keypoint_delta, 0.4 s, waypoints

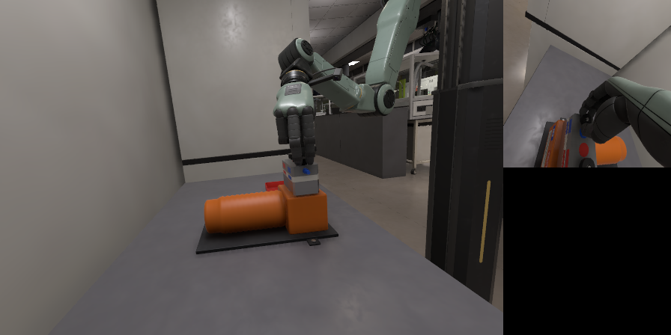R 107 78 487, 1 100 0, -32 0 -95, 16, tips 13 39 147, 31 70 149, 8 77 149, -13 51 68. Camera 260, -2 19 98, 100 10 0

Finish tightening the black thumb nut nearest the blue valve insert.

R498499500496500486501500516t514519495i498494498m499488495r500501500
